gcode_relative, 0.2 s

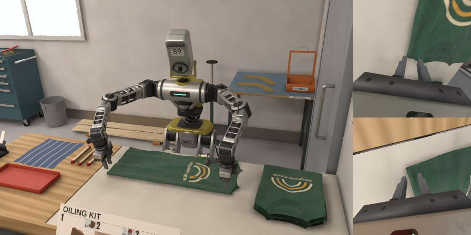R 545 -261 870, -24 0 -97, -97 -1 24, 28. L 537 359 871, -24 0 -97, -97 -1 24, 28. Base. Camera 1726 554 1729, -86 -31 -40, -32 95 -4

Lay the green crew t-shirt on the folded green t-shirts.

T1 G91 G1 X0.6 Y0.2 Z4.1
T2 G91 G1 X0.2 Y0.3 Z4.0
